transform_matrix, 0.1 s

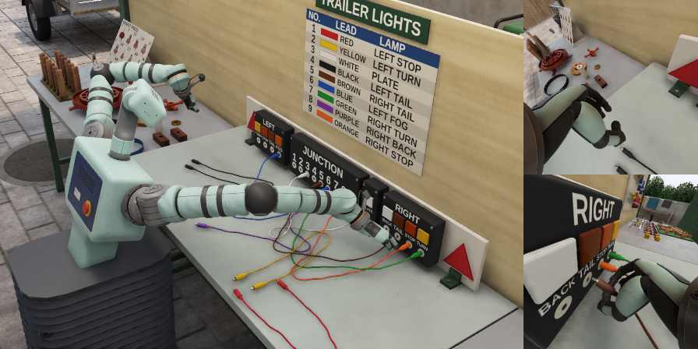R 723 -572 843, 57 -3 -82, 0 -100 4, 2, tips 17 28 90, 17 48 91, 5 38 52. L 540 312 992, 33 -30 -90, -16 -95 26, 12, tips 15 -22 90, 14 -57 91, 5 -37 62. Base. Camera -385 -1573 1918, 47 73 -50, 84 -54 0
right matrix: 0.820 0.004 0.572 0.723 0.024 -0.999 -0.027 -0.572 0.572 0.035 -0.820 0.843; gripper: 0.002; thumb: 0.017 0.028 0.090; index: 0.017 0.048 0.091; middle: 0.005 0.038 0.052
left matrix: 0.931 -0.161 0.327 0.540 -0.060 -0.953 -0.298 0.312 0.360 0.258 -0.897 0.992; gripper: 0.012; thumb: 0.015 -0.022 0.090; index: 0.014 -0.057 0.091; middle: 0.005 -0.037 0.062
base: 0.000 0.000 0.000

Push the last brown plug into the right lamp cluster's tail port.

right matrix: 0.820 0.004 0.572 0.724 0.024 -0.999 -0.027 -0.571 0.572 0.035 -0.820 0.841; gripper: 0.000; thumb: 0.017 0.036 0.087; index: 0.018 0.039 0.086; middle: 0.005 0.037 0.053
left matrix: 0.931 -0.161 0.327 0.540 -0.060 -0.952 -0.300 0.312 0.360 0.259 -0.896 0.992; index: 0.014 -0.056 0.091; middle: 0.005 -0.037 0.063
